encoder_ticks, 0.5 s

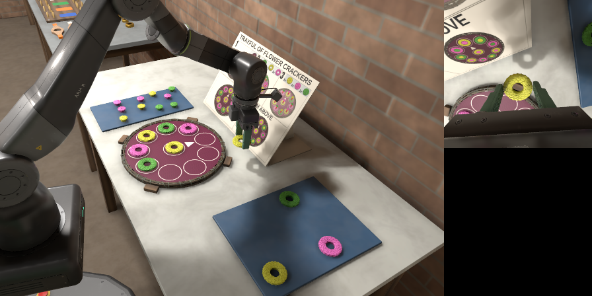R joints -23 53 67 0 60 24, 639 177 96, 0 0 -100, -2 -100 0, 57. Torso joints 465. Base. Camera 331 -606 739, 23 74 -63, 96 -26 4
1783,2654,2811,2045,2725,2324,57,465,0,0,2048

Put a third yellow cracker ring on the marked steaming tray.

1647,2647,2882,2048,2662,2458,55,465,0,0,2048
